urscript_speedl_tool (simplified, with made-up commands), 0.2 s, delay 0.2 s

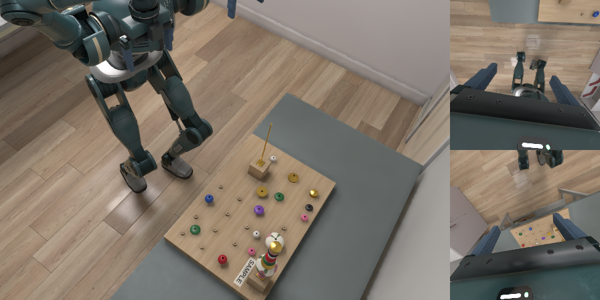R -142 677 749, 0 100 0, 72 0 69, 110. L 110 662 962, 0 100 0, -72 0 -69, 110. Base. Camera 1118, 6 82 57, 100 -7 0

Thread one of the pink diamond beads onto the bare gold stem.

right: speedl(in_tool([0.000, 0.000, 0.000, 0.00, 0.00, 0.00]), a=5)
right: rq_move(0)
left: speedl(in_tool([0.000, 0.000, 0.000, 0.00, 0.00, 0.00]), a=5)
left: rq_move(0)
set_base([0.239, -0.047, 0.34])
